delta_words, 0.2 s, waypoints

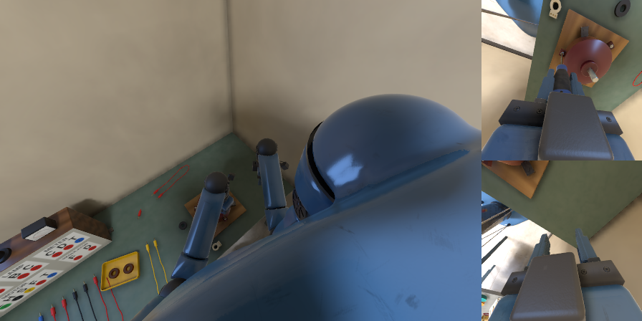R 96 751 417, 0 100 0, 4 0 100, 52. L -76 740 265, 0 100 0, -78 0 63, 30. Base. Camera 951, 0 83 56, 100 0 0

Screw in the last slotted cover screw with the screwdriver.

R away 1 L down 4 cw 30 close 10 B500500500
